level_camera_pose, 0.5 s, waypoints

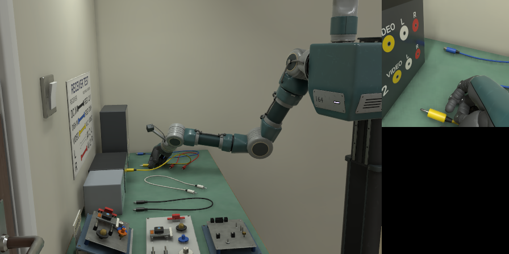R -183 498 1524, -50 86 -5, -11 0 99, 11, tips 18 29 106, 18 66 108, 7 43 74, -10 40 66, -22 39 60. Base. Camera 495, 0 21 98, 100 1 0
R454625631450586495489500599011t500500500i500500500m500500500r500500500l500500500 B500500500

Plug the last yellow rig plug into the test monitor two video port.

R454625631450587495490499599004t500505501i500495500
